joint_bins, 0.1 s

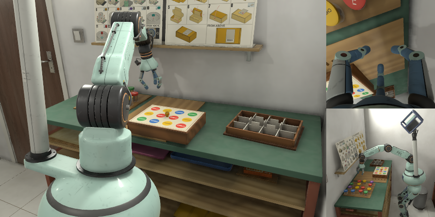R joints -22 49 54 -12 65 74, 634 222 110, 14 -10 -99, 67 -73 17, 55, tips 0 -36 147, 31 18 147, -31 18 146. Torso joints 280. Base. Camera -569 -474 535, 82 44 -37, 45 -89 -5

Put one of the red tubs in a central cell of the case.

128 128 128 128 128 128 100 128 128 128 128 128 128 128 128 128 128 128 139 128
